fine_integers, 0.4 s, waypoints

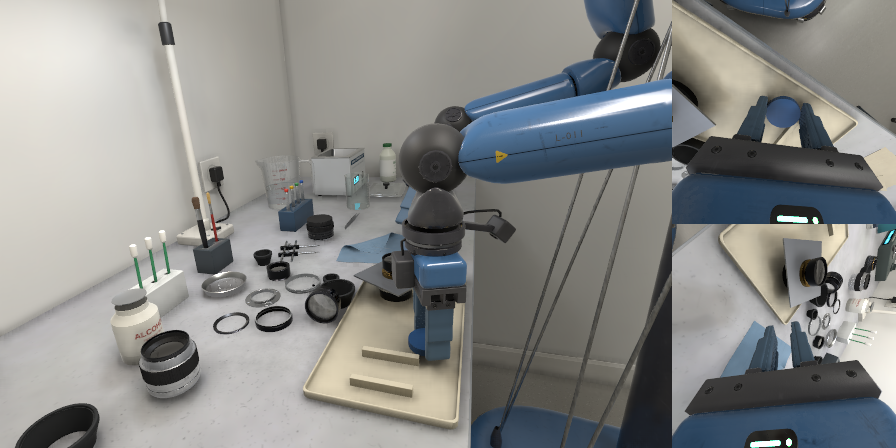R 372 -146 83, 53 45 -72, 55 46 70, 22. L 412 120 27, 0 0 -100, 4 100 0, 46. Base. Camera 544 517 330, -5 -94 -33, -99 8 -7
37184,-14618,8350,11135,24023,9725,2200,41226,12012,2749,626,31401,39,4570,0,0,0

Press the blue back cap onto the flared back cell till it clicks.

37224,-14638,8381,11137,24023,9727,2200,40990,9021,7749,632,31402,39,3483,57,-7,1
